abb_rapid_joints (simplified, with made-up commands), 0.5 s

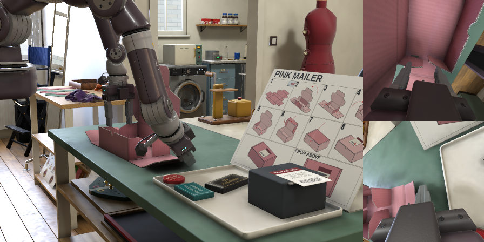R joints 39 52 40 72 -90 -42 57, 493 -351 28, 58 39 -72, 12 -91 -40, 0. L joints -25 53 1 108 2 17 -60, 422 21 78, 1 -1 -100, -99 -12 -1, 61. Torso joints 842. Base. Camera -55 -1428 357, 43 88 -18, 90 -44 0
T_ROB_R: MoveAbsJ [39.3,52.4,40.3,71.5,-89.6,-41.8,57.5], v10, fine, tool0;
T_ROB_R: g_MoveTo 0.0;
T_ROB_L: MoveAbsJ [-24.5,52.9,0.5,108.2,1.7,17.4,-60.0], v10, fine, tool0;
T_ROB_L: g_MoveTo 60.9;
Set_torso [842.1];
Set_base [0.0,0.0,0.0];

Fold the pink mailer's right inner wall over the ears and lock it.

T_ROB_R: MoveAbsJ [38.0,49.9,41.0,74.9,-88.9,-44.1,59.2], v60, fine, tool0;
T_ROB_L: MoveAbsJ [-24.5,53.6,0.7,107.9,1.5,17.3,-60.0], v10, fine, tool0;
T_ROB_L: g_MoveTo 61.3;
Set_base [0.1,0.1,0.0];
